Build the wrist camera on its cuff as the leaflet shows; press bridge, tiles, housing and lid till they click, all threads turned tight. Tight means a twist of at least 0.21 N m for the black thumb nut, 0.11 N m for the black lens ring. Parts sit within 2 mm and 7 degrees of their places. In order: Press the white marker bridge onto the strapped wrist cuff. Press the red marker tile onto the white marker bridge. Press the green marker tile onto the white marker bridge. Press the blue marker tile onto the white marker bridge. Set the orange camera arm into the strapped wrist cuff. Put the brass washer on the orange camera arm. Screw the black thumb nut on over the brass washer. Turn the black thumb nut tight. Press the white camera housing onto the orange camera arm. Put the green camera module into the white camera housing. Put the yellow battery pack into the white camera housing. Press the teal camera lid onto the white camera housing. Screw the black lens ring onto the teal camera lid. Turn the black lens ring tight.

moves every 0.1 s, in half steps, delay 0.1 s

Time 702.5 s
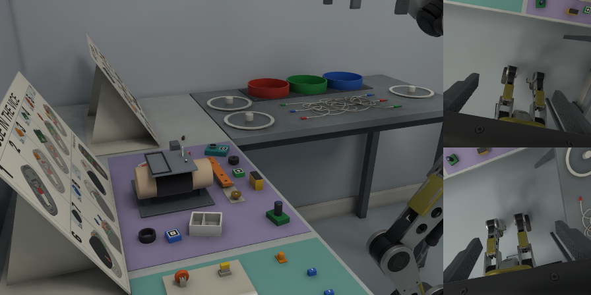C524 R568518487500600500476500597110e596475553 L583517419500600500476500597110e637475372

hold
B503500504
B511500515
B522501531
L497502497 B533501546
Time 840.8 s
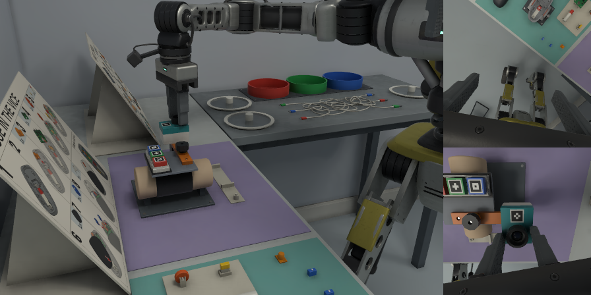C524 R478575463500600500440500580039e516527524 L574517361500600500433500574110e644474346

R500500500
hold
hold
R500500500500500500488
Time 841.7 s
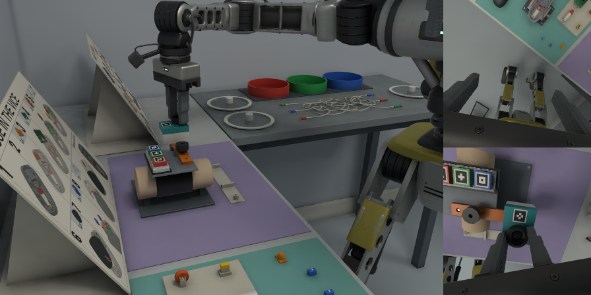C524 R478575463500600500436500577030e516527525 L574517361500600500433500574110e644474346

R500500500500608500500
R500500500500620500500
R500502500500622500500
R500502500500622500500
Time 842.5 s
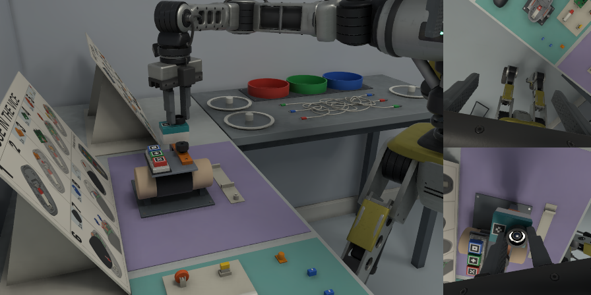C524 R478575463500600500584500554030e515527524 L574517361500600500433500574110e644474346

R500502500500622500500
R500502500500620500500
R500502500500620500500
R500502500500622500500
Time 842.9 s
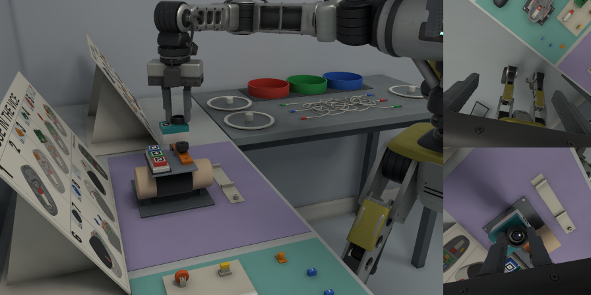C524 R478575463500600500595500468030e515527524 L574517361500600500433500574110e644474346

R500504500500622500500e499496502
R500504500500622500500
R500504500500622500500
R500504500500622500500
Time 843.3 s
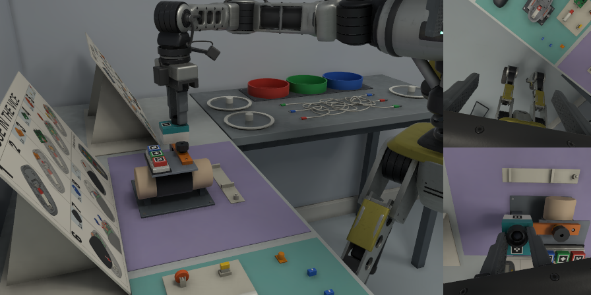C524 R478576463500600500534500406030e515527524 L574516361500600500433500574110e644474346

R500504500500622500500
R500504500500622500500
R500504500500622500500
R500504500500620500500
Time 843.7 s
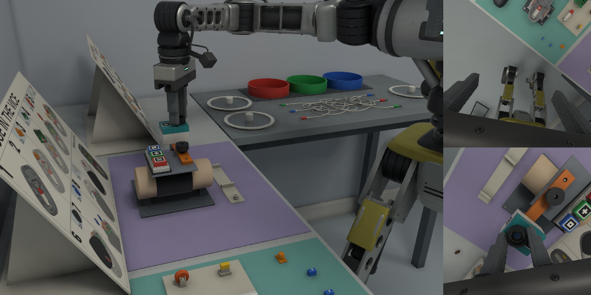C524 R478576463500600500457500410030e516527524 L574517361500600500433500574110e644474346

R500504500500620500500
R500504500500622500500e497494501
R500504500500610500500
R500502500500586500500
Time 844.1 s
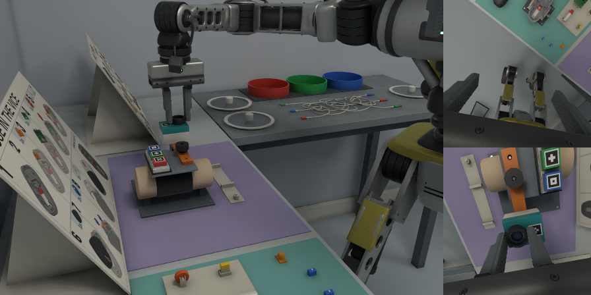C524 R478576463500600500401500487030e516527525 L574517361500600500433500574110e644474346

R500502500500554500500
R500502500500524500500
hold
hold
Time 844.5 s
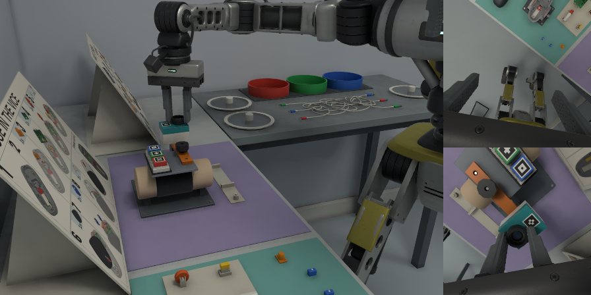C524 R478576463500600500402500520030e516527525 L574517361500600500433500574110e644474346

R500502500500500500510
R500502500500500500509
hold
hold
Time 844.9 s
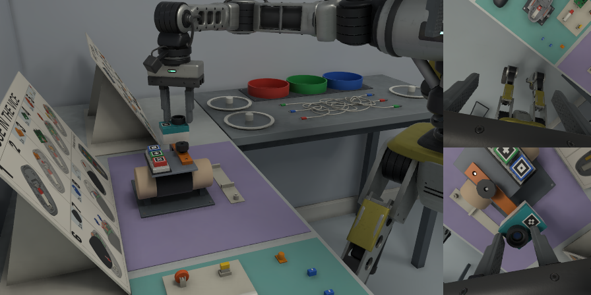C524 R478576463500600500402500521039e516527525 L574517361500600500433500574110e644474346

R500500500500492500500
R500500500500450500500
R500500500500404500500
R500500500500382500500
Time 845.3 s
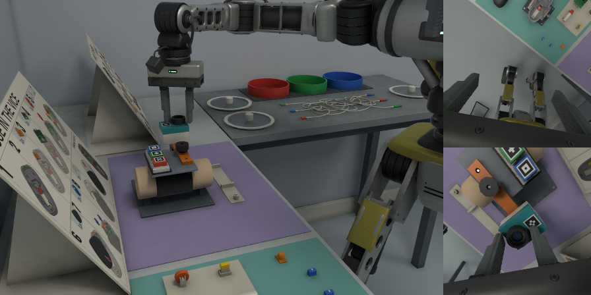C524 R479576463500600500400500506039e516527525 L574517361500600500433500574110e644474346

R500500500500380500500
R500500500500380500500
R500500500500378500500
R500500500500378500500
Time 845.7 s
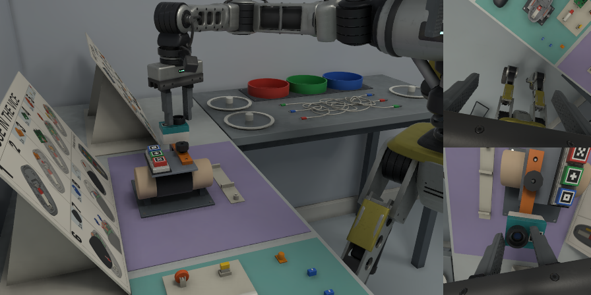C524 R479576463500600500440500420039e516527524 L574517361500600500433500574110e644474346

R500498500500378500500
R500498500500378500500e497494501
R500500500500378500500
R498500499500378500500
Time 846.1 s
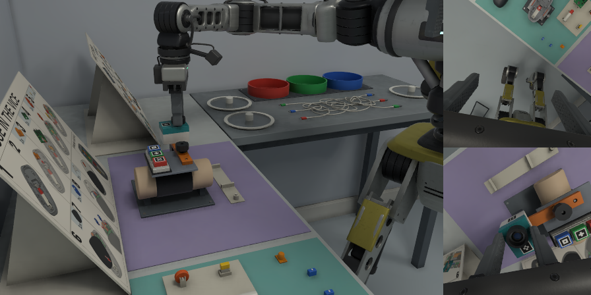C524 R479576463500600500515500401039e515527524 L574517361500600500433500574110e644474346

R500500500500378500500
R500500500500380500500
R500500500500380500500
R500500500500378500500
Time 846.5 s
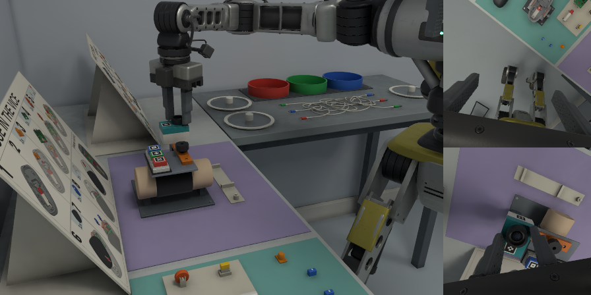C524 R478576463500600501591500459039e515527524 L574517361500600500433500574110e644474346

R500500500500378500500
R500500500500378500500
R500500500500378500500
R500500500501378498500e500494500 Le500502500
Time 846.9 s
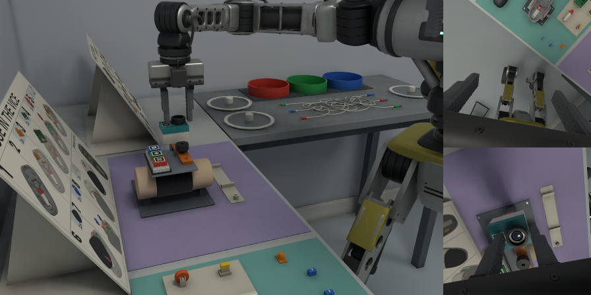C524 R478576463500600500593500536039e515527524 L574517361500600500433500574110e644474346

R500498500501380498500
R500498500500380500500
R500500500500378500500
R500502500500378500500
